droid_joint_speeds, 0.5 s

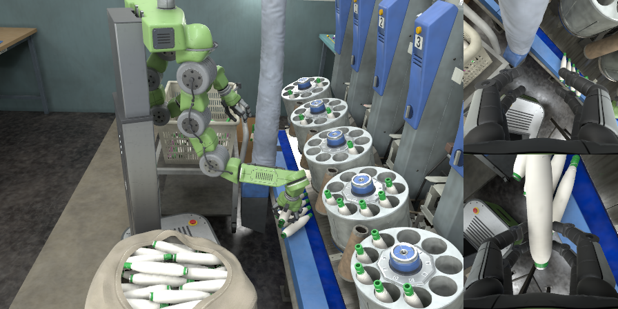R joints 34 -4 18 77 61 -118 55, 419 -314 577, 13 36 -93, 69 -70 -18, 32, tips 18 -24 146, 18 24 146, -18 23 146, -18 -23 146. L joints -20 -33 32 135 126 130 -95, 387 115 833, 53 -7 -85, 34 -90 28, 55, tips 18 36 146, 18 -35 147, -18 -35 147, -18 35 147. Torso joints 580. Base. Camera -262 -1367 1566, 33 80 -50, 93 -36 3

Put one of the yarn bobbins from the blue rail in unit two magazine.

[-0.23, -0.16, 0.09, -0.06, 0.78, -0.31, 0.29, 0.86, 0.000, 0.000, 0.000, 0.000, 0.000, 0.000, 0.000, 0.000, 0.000, 0.000, 0.000, 0.000, 0.05, 0.05, -0.11, 0.01, 0.24, -0.15, 0.00, 0.56, 0.000, 0.000, 0.000, 0.000, 0.000, 0.000, 0.000, 0.000, 0.000, 0.000, 0.000, 0.000, 0.001, 0.000, 0.000, 0.000]
